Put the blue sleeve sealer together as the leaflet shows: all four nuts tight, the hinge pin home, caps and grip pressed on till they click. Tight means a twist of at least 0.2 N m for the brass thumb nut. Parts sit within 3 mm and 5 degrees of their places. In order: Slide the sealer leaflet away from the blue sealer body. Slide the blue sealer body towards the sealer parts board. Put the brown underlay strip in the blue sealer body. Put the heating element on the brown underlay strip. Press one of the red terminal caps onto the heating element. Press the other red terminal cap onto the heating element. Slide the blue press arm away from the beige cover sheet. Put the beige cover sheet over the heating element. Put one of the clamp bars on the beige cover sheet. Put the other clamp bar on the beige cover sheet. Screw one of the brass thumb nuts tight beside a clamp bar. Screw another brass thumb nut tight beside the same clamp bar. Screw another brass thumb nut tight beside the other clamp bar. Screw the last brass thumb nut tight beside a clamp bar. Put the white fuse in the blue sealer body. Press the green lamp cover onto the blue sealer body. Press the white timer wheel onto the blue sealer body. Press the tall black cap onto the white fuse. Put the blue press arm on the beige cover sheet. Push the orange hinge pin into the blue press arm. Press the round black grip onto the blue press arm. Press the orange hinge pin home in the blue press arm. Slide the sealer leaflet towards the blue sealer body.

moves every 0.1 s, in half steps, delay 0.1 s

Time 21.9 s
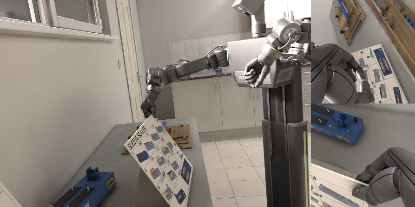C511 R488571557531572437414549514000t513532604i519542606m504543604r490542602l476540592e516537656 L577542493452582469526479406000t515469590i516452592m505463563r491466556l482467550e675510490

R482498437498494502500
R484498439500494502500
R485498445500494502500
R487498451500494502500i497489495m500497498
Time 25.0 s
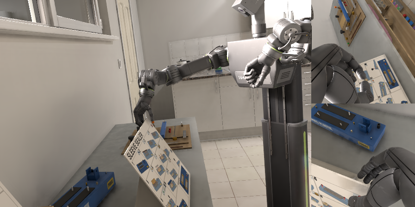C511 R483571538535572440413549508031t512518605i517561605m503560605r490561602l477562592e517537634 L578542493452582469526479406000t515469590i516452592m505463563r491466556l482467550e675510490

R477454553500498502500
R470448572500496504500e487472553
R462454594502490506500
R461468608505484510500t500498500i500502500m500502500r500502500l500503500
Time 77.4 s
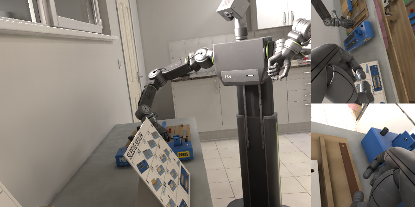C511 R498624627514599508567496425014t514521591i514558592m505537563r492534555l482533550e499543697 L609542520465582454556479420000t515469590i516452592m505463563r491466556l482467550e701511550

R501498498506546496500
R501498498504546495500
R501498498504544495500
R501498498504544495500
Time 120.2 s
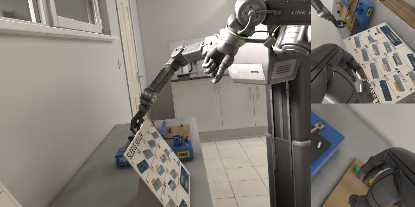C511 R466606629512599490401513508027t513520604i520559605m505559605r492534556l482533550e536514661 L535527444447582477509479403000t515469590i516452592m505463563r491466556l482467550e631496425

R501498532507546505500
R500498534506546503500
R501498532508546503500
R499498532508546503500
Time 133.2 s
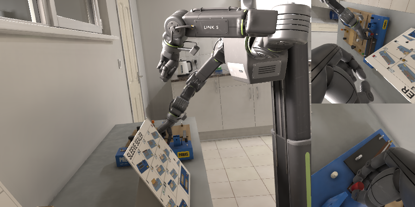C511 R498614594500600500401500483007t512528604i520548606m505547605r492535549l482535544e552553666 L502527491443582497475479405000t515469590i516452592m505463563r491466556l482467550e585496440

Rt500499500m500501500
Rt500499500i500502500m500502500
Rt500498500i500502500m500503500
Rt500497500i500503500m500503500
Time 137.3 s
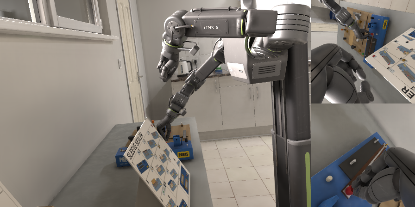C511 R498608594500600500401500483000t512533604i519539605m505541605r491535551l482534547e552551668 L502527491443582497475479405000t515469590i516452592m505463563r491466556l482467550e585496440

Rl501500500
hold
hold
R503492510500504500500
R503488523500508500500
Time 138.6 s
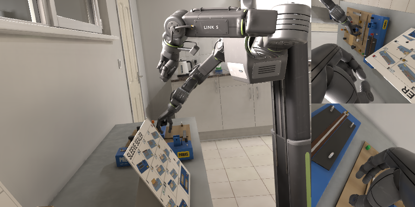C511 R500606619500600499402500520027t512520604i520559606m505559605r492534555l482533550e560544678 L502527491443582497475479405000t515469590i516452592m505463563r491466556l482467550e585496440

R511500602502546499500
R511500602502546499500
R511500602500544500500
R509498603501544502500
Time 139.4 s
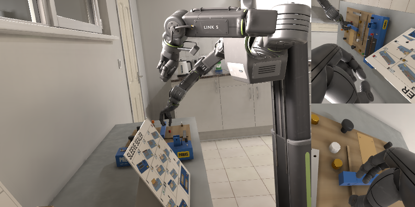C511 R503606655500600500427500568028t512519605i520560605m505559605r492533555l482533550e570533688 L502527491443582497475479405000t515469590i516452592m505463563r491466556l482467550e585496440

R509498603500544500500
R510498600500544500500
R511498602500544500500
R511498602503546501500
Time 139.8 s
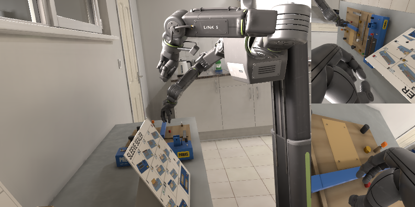C511 R504606672500600499448501585028t512519605i520560605m505559605r492533555l482533550e572527691 L502527491443582497475479405000t515469590i516452592m505463563r491466556l482467550e585496440

R509498603503546501500
R509504598502544499500
R509522585500538500500
R509542567500530500500
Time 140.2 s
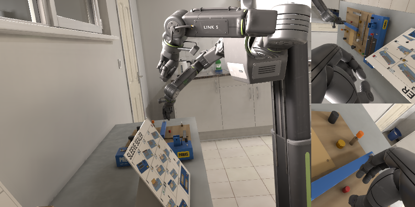C511 R505606690500600500472500596028t512519605i520560605m505559605r492533555l482533550e574524692 L502527491443582497475479405000t515469590i516452592m505463563r491466556l482467550e585496440

R506552539
R504548518
R502530504
hold
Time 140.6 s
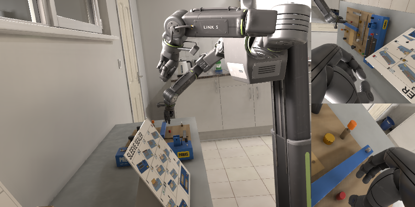C511 R506614697500600500482500598028t512519605i520560605m505559605r492533555l482533550e572529691 L502527491443582497475479405000t515469590i516452592m505463563r491466556l482467550e585496440

hold
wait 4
R501498497
hold
hold
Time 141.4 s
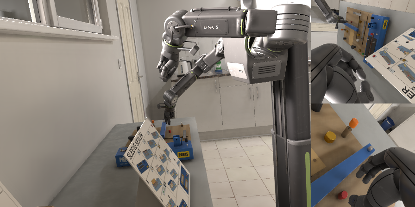C511 R506615697500600500482500598028t512519605i520560605m505559605r492533555l482533550e572530690 L502527491443582497475479405000t515469590i516452592m505463563r491466556l482467550e585496440

hold
R503514501500502500500
R504530500
R505550502
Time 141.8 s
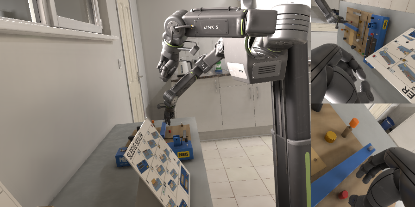C511 R506616697500600500483500598028t512519605i520560605m505559605r492533555l482533550e572530690 L502527491443582497475479405000t515469590i516452592m505463563r491466556l482467550e585496440

R504558500t500503500i500497500m500498500
R504554500t500505500i500495500m500496500
R504540498501500502500t500505500i500495500m500496500
R504522498t500505500i500495500m500496500
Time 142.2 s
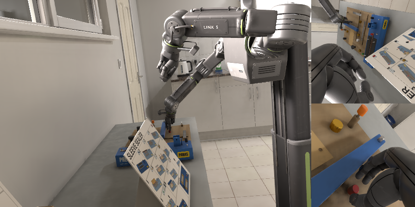C511 R506626697500600500483500599022t513522605i520556605m505557605r492533555l482533550e571537687 L502527491443582497475479405000t515469590i516452592m505463563r491466556l482467550e585496440

R502510499t500504500i500495500m500496500
Rt500504500i500494500m500496500
Rt500504500i500494500m500496500
Rt500505500i500494500m500496500
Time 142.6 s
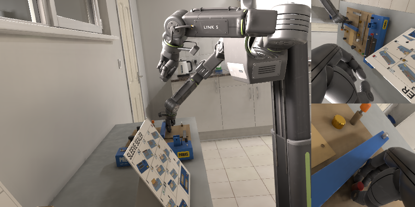C511 R506628697500600500483500599012t513527605i520550606m505552605r492533555l482533550e570539686 L502527491443582497475479405000t515469590i516452592m505463563r491466556l482467550e585496440

Rt500500499i499499500m500496501
Rt500499499i499500499m500495500
Rt501505498i499495498m500499499
Rt501511498i499493498m500499498r500501498l501500499
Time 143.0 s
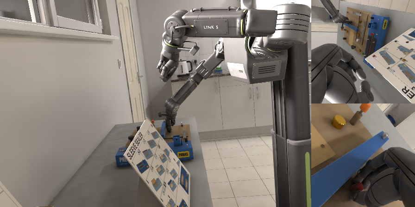C511 R506628697500600500483500599010t512526604i520549606m505548606r492533555l482533550e570539686 L502527491443582497475479405000t515469590i516452592m505463563r491466556l482467550e585496440

R502496499t500509499i499495499m500501499r500500497l501500498e494494501
R502482499
R501466497m500498499r500500498l500500498
R496442491500496500500t501507498i499494498r500501498l500500498
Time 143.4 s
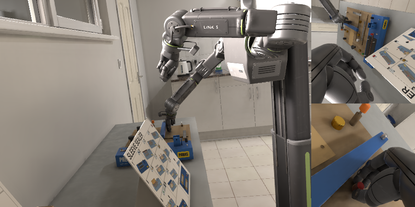C511 R506627697500600500483500599008t512528605i520549606m505550605r492534553l482533548e570538687 L502527491443582497475479405000t515469590i516452592m505463563r491466556l482467550e585496440

R489426479500488500500t502507498
R473424455500476500500r500501498l500501498
R461436435500466500500t502508498m500497499
R451450419500458500500t501509497i499494498r500501498
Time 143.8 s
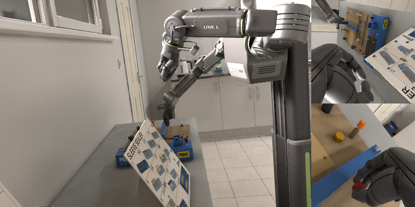C511 R503615692500600500474499597008t512529605i521548606m505550605r492535551l482534546e571531690 L502527491443582497475479405000t515469590i516452592m505463563r491466556l482467550e585496440

R448460414500456500500l500501499
R447466412500454500500r500501498
R447468412498454501500t501508498
R448468414498454501500t501507498
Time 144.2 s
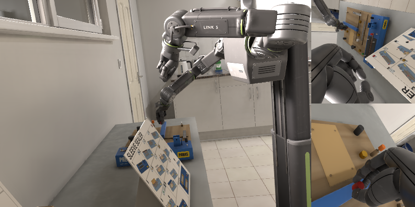C511 R494608678500600501450499587007t512529604i521548606m505549605r492536549l482535545e569532689 L502527491443582497475479405000t515469590i516452592m505463563r491466556l482467550e585496440

R448466414500454500500
R448466414500454500500t501506499i498495499r500499501
R448466414500456500500e462510479
R446466415498456501500t501506498m500498499l501499501
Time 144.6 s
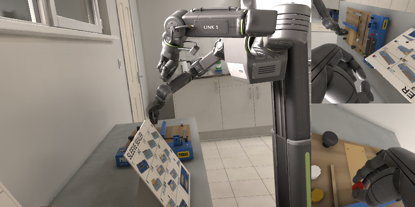C511 R485603663500600501428500570008t512529605i521548606m505549605r492535549l482535545e564535686 L502527491443582497475479405000t515469590i516452592m505463563r491466556l482467550e585496440

R446466415498456501500
R448468414498454501500
R448468414500454500500t501508498m500498499
R448466414500454500500i499494498l500500499
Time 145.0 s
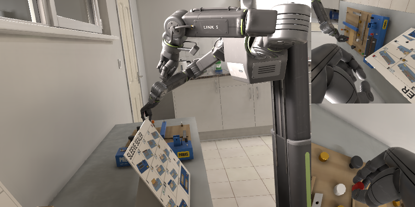C511 R475597648500600500412500548008t512528605i521548606m505549605r492535549l482534545e557536681 L502527491443582497475479405000t515469590i516452592m505463563r491466556l482467550e585496440

R448466414498454501500t501509498
R448466414498456501500m500497499r500501499l500501499
R448466414499456503500
R448466414499456503500
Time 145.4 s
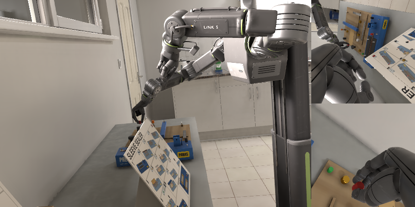C511 R466592633501600500403501523007t512529605i521548606m505549605r492535549l482534544e549538675 L502527491443582497475479405000t515469590i516452592m505463563r491466556l482467550e585496440

R448466414501454502500
R448466414500454500500e443490448
R448466414500454500500e444486445
R449466416498456501500
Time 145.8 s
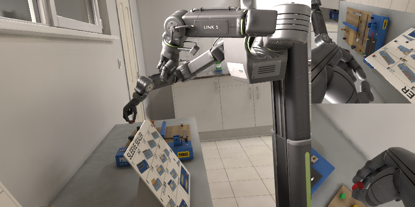C511 R456586618500600501400500495007t512529605i521548606m505549605r492536549l482535544e540538667 L502527491443582497475479405000t515469590i516452592m505463563r491466556l482467550e585496440

R450466418498456501500
R453468423498458501500
R458470429499462503500
R468478445499470503500
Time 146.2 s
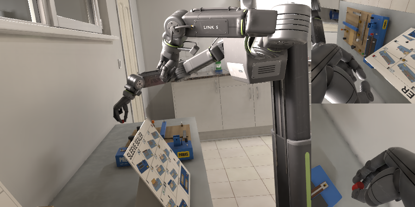C511 R447581603501600500405501469007t512529605i521548606m505549605r492536549l482535544e531535657 L502527491443582497475479405000t515469590i516452592m505463563r491466556l482467550e585496440

R478484460499480503500
R487490479500488500500
Rt502507498m500498499
Rt502506498i498495498
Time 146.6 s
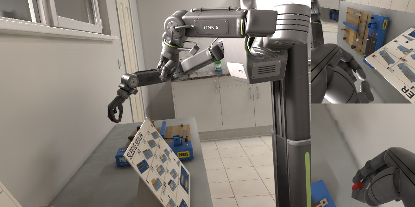C511 R443578596500600500409500458007t512529605i521548606m505549605r492536549l482535544e526534649 L502527491443582497475479405000t515469590i516452592m505463563r491466556l482467550e585496440

Rr500499501
Rl500499501
Rt501507498
hold
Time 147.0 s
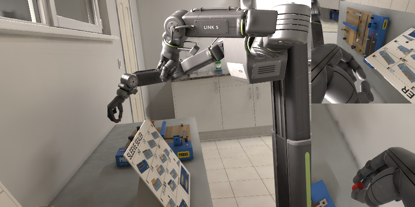C511 R443578596500600500410500457008t513528605i520548606m505549605r492535550l482534545e526533649 L502527491443582497475479405000t515469590i516452592m505463563r491466556l482467550e585496440

hold
R504498503
Rt501508498
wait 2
R504500503
R504508503e499506498 L503506501e496506502
R503520501r500501499l500501499e499518498 L503520501e496520502
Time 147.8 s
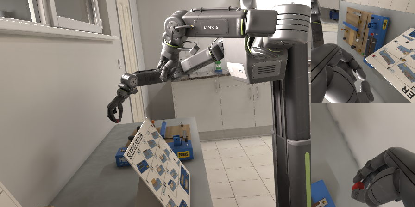C511 R443578596500600500409500458007t513529605i520548606m505549605r492535550l482534545e526534649 L502527491443582497475479405000t515469590i516452592m505463563r491466556l482467550e585496440

R503536501e498536496 L504538503e496538502
R501552502e498550496 L502552504e496548502
R501564502t501509497e500560496 L501564502e497556499
R503564501i499494498e500560496 L503564501e498558501
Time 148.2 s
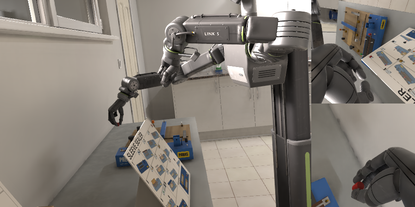C511 R443584597500600500409500458007t513529605i520548606m505549605r492536549l482535544e526539649 L502533491443582497475479405000t515469590i516452592m505463563r491466556l482467550e585501440

R503558501e500558496 L503558501e498556501
R503552501e498554496 L503552501e496554502
R503552501e498554496 L503552501e496554500
R503552501e498554496 L504552503e496554502
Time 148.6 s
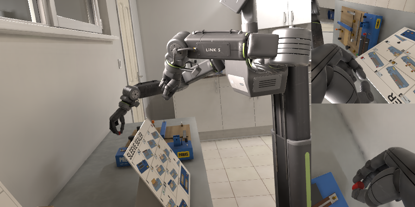C511 R443595597500600500409500457007t513529604i521548606m505549605r492536549l482535544e526549649 L502544491443582497475479405000t515469590i516452592m505463563r491466556l482467550e586511440

R503552501e499554498 L504552503e496554502
R503550501e499554498 L503550501e496554502
R502542504e497552499 L503542501e495552503
R501528502e499538498 L503528501e495536503
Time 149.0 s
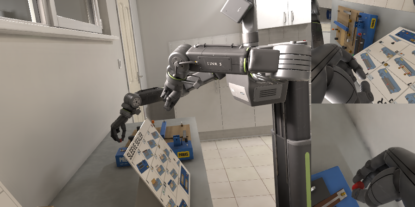C511 R443604596500600500409500457007t512529604i521548606m505549605r492536549l482535544e526558649 L502553491443582497475479405000t515469590i516452592m505463563r491466556l482467550e586521440

hold
R503502501
hold
hold
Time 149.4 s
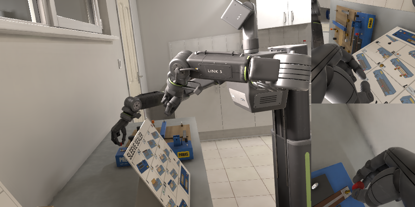C511 R443607597500600500409500458007t512529604i521548606m505549605r492536549l482535544e526563649 L502556491443582497475479405000t515469590i516452592m505463563r491466556l482467550e585525440

hold
hold
R503508501
R504518500
R505522502
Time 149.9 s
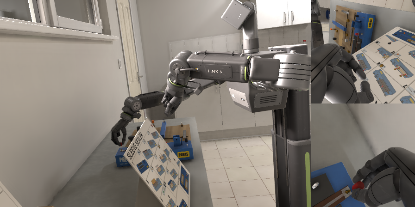C511 R443608597500600500409500458007t512529604i521548606m505549605r492536549l482535544e526563649 L502557491443582497475479405000t515469590i516452592m505463563r491466556l482467550e585525440

R504520503
R503514501
R503510501
R503508501
